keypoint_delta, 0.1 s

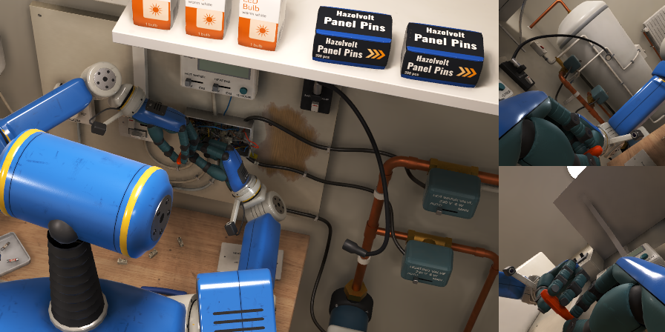R -49 1207 1227, -93 -19 31, 19 -98 -5, 0, tips 17 36 124, 18 55 126, 6 45 63. L -66 1199 1196, 31 95 -9, -94 32 10, 5, tips 15 -35 125, 25 -54 126, 7 -56 125. Camera 1515, 4 71 70, 100 -6 0

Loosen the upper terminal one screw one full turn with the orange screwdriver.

R500501502500499501500499501t500518494i501483493m500500500 L500502501506498500496501501t501495499i499503499m500502499
